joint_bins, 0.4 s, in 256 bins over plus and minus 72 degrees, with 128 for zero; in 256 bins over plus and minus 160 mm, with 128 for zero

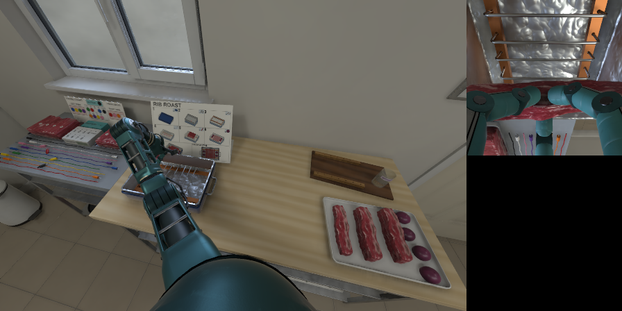R joints -37 57 61 -30 -98 -107, 586 342 136, 5 24 -97, -75 65 12, 18, tips 0 -14 150, 12 7 149, -22 13 153. Torso joints 604. Base. Head 0 47. Camera 110 0 699, 68 0 -73, 0 -100 0

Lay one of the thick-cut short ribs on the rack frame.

136 111 155 144 133 131 6 128 128 128 128 128 128 128 128 128 128 128 128 128 128 128
